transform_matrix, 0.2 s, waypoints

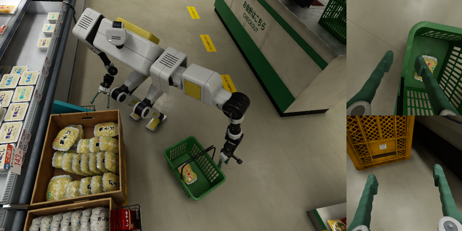R 284 -313 222, 85 35 -40, 45 -87 19, 124. L 161 798 300, 3 13 -99, 93 -37 -2, 49. Camera 884 698 1561, -54 -27 -80, -56 82 11
right matrix: 0.280 0.451 0.848 0.284 0.335 -0.873 0.354 -0.313 0.900 0.185 -0.395 0.222; gripper: 0.124
left matrix: 0.367 0.930 0.032 0.161 0.921 -0.368 0.127 0.798 0.130 -0.017 -0.991 0.300; gripper: 0.049

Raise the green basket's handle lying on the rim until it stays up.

right matrix: 0.280 0.455 0.845 0.284 0.340 -0.871 0.355 -0.313 0.898 0.188 -0.399 0.223
left matrix: 0.372 0.928 0.027 0.141 0.910 -0.370 0.185 0.809 0.182 -0.044 -0.982 0.340; gripper: 0.056
